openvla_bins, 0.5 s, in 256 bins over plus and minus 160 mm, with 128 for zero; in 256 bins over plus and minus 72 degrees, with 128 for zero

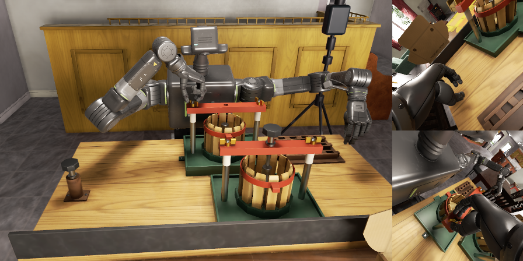R -16 -118 1131, -1 88 47, 91 -19 38, 21, tips 15 29 125, 23 65 125, 6 65 125, -10 40 66, -21 39 60. L 546 29 1103, -1 89 46, 19 -45 87, 19, tips 15 -29 125, 24 -64 126, 7 -64 126, -10 -40 66, -21 -39 60. Base. Camera 674, 0 -89 -46

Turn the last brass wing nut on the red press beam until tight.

131 130 129 127 182 157 57 128 128 128 128 128 128 128 128 128 128 128 128 128 128 128 128 128 128 128 128 128 52 128 128 128 128 128 128 128 128 128 128 128 128 128 128 128 128 128 128
